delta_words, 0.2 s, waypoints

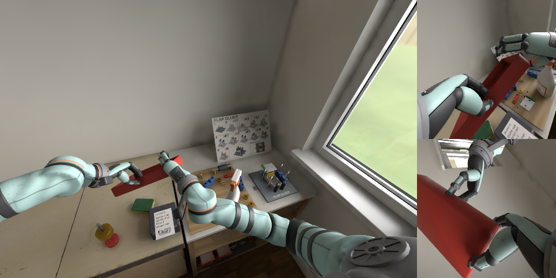R -128 409 379, -28 49 82, -60 -76 25, 64, tips 13 1 105, 18 78 105, 4 77 105. L -227 439 323, 45 89 -1, -5 2 -100, 0, tips 13 -38 101, 18 -48 105, 3 -47 104. Base. Head -22 36. Camera 1486, 1 62 79, 100 -2 0

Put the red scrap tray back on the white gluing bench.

R right 3 up 2 near 1 tipaway 0 close 1t500500500i500500500m500499500 L up 1 tipaway 0t501483492i499516492m501507496 B500500500 E501500
